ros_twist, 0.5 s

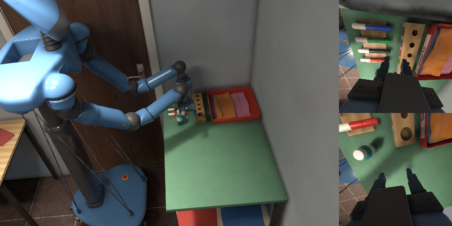R 609 82 902, 15 3 -99, 99 -1 15, 60. L 607 286 900, 12 -1 -99, 99 -10 12, 34. Base. Camera 582 -1229 2217, -5 72 -69, 99 -4 -11

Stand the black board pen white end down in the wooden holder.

right_twist: {linear: {x: -0.009, y: -0.030, z: 0.007}, angular: {x: 0.26, y: 0.01, z: -0.04}}
right_gripper: {position: 0.067}
left_twist: {linear: {x: -0.014, y: -0.004, z: -0.009}, angular: {x: -0.01, y: 0.12, z: -0.56}}
left_gripper: {position: 0.034}
cmd_vel: {linear: {x: 0.000, y: 0.000}, angular: {z: 0.000}}
